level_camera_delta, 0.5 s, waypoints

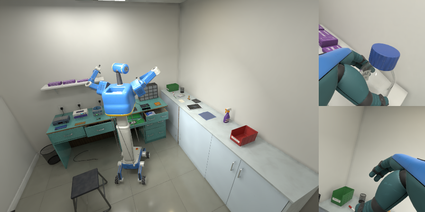R -222 652 2166, 17 62 77, 71 -62 34, 65, tips 15 7 124, 21 87 126, 4 86 126. L -1057 558 2310, 7 58 81, 100 0 -8, 61, tips 15 -9 124, 20 -84 125, 4 -85 125. Base. Camera 2043, -2 47 88, 100 4 0

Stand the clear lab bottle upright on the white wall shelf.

R500500500500500500499t500500500i500500500m500501500 L460529539500499500485t504455488i500530494m501517496 B500500500
